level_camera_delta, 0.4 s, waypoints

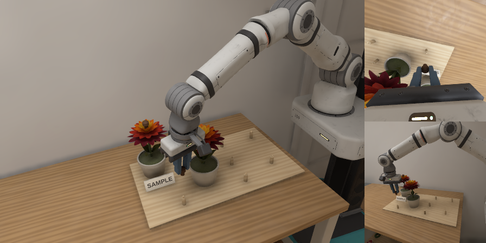R -41 498 561, -11 99 13, -79 0 -61, 19. Camera 1449, -4 53 85, 100 8 0

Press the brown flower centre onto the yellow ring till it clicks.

R503467504500448500482
